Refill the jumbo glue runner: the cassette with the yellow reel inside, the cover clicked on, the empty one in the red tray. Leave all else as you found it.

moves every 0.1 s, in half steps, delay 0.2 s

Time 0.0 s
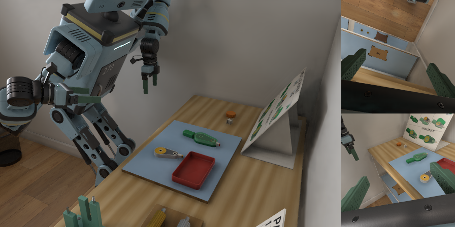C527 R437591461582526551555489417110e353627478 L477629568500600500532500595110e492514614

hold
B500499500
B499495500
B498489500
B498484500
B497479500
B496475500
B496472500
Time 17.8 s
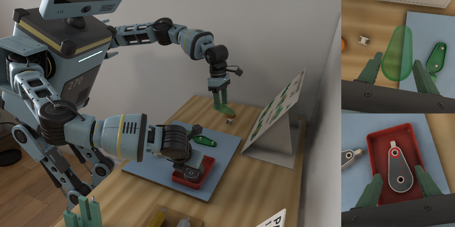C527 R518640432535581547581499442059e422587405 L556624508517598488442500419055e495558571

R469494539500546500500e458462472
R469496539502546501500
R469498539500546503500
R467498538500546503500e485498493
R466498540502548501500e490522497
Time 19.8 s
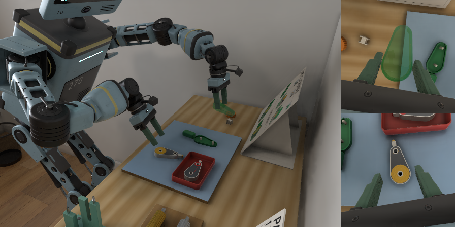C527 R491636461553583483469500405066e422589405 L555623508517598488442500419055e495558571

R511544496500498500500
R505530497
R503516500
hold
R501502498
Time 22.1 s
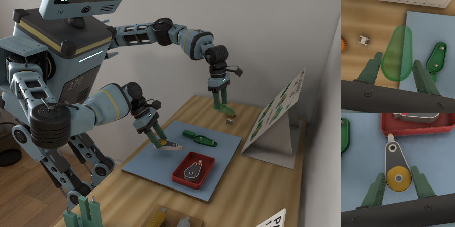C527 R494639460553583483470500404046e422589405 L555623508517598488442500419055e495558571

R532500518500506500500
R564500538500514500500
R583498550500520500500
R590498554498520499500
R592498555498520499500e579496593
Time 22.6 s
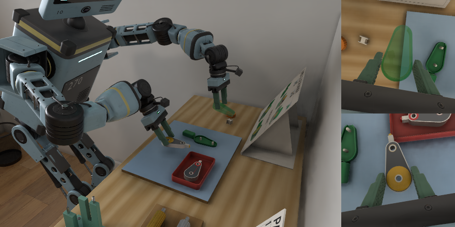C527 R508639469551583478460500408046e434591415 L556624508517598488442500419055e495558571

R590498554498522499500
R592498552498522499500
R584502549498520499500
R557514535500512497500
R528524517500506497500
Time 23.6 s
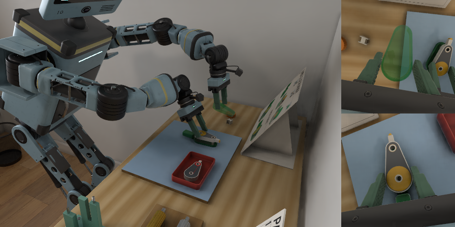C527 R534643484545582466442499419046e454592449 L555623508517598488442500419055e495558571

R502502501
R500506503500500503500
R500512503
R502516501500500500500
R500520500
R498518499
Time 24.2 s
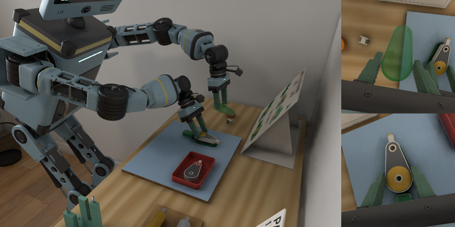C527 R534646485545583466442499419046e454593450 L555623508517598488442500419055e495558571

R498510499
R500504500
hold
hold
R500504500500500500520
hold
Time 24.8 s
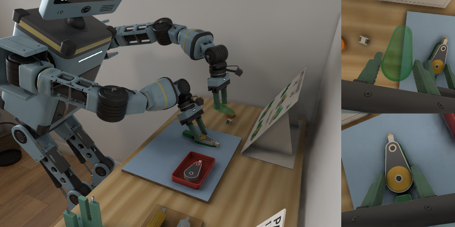C527 R534647485545583467442499419046e454594450 L555623508517598488442500419055e495558571

hold
hold
hold
hold
R500492500
R500480500
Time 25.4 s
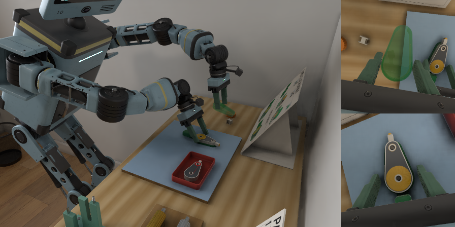C527 R534648485545583467442499419066e454595450 L555623508517598488442500419055e495558571

R485466496
R457456489
R428458484 L487508484498500496500
R405468478 L465522460495500491500
R390474474e481502457 L446532442491502485500e494478495
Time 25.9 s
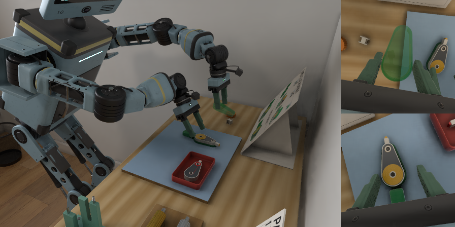C527 R525639483545583467442499419066e451591442 L555624506518598487442500419055e495558571

R386476473e460490428 L438538430491502483500
R396478477e467466436 L435540428491502483500e490492474
R412484479e473468450 L436544426488502483500e492508471
R437490486e481482470 L449544442490502487500
R465494493e490486484 L470542466495502493500
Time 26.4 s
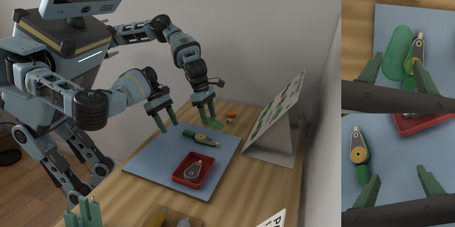C527 R496632476546583467442499419066e442587424 L537636486534592478441502420055e492555566

R487498497e498486496 L488532486498502496500e503524492
L497518498498500499500e508524503
L500508503e507516508
L502502501e502504501
Le500500497
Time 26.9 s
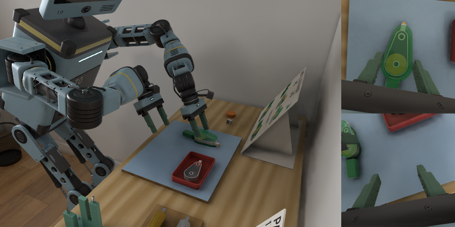C527 R493632475545583466442499419066e441584421 L534642484535590476440502420055e493560563

hold
hold
R500498500 L500498500
hold
L498498499
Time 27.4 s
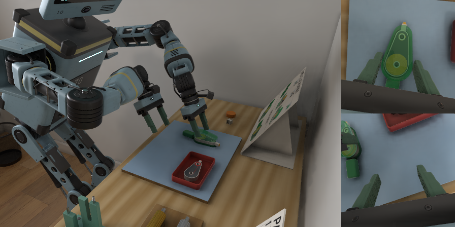C527 R493632475545583466442499419066e441584421 L534642483535590476440502420055e492560563

hold
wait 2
L502504501
L502508501500502497500
L500512500
L500512500
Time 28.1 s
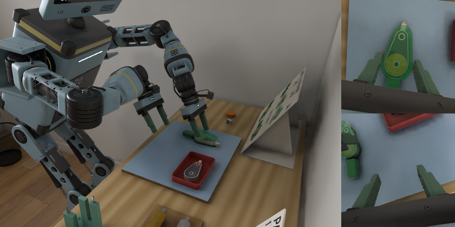C527 R493632475545583466442499419066e441584421 L534643483536590476440503420055e492560563

L500508500
hold
hold
L499508502
L500514500
L500514500
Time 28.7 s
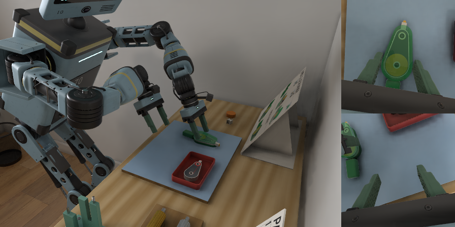C527 R493632475545583466442499419066e441584421 L534645483536590476440503420055e493561563

L500510500
hold
hold
L502500501
L502492501
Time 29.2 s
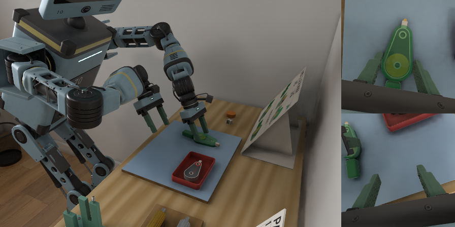C527 R493632475545583466442499419066e441584421 L534646483536590475440502420055e493562563

R500500500 L500490500
hold
hold
hold
L500504500
L500508500
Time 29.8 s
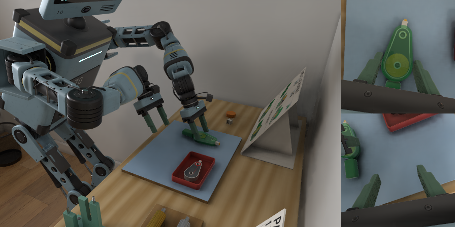C527 R493632475545583466442499419066e441584421 L534645483536590476440503420055e493562563

hold
hold
L502500501
hold
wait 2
L500500500500500500521
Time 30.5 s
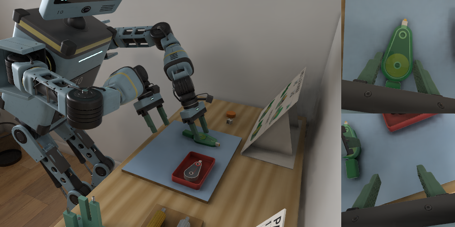C527 R493632475545583466442499419066e441584421 L534646483536590476440503420055e493562563

hold
hold
hold
L491478505
L478440515
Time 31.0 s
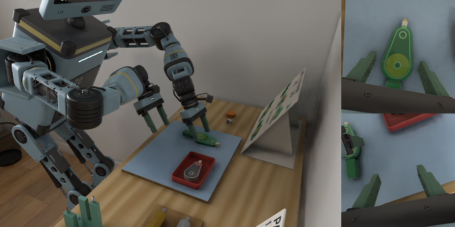C527 R493632475545583466442499419066e441584421 L534646484536590476440503420076e493562563

L467408522
L462392526
L464398523e486424537
L472420516
L481452511
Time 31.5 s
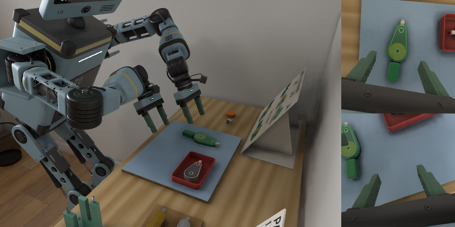C527 R493632475545583466442499419066e441584421 L525620489537590475440503420076e491544573

L493482505
L499496502
hold
hold
hold
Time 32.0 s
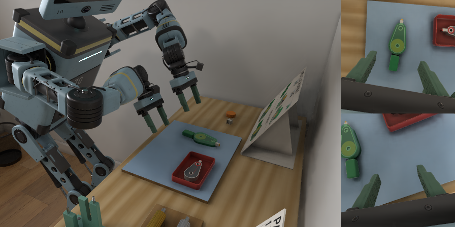C527 R493632475545583466442499419066e441584421 L524616491536590476439503420076e490540575

hold
hold
hold
hold
hold
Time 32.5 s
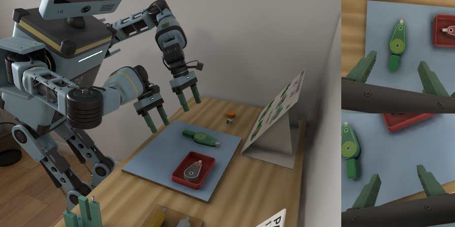C527 R493632475545583466442499419066e441584421 L524616491536590476439503420076e490540575

done
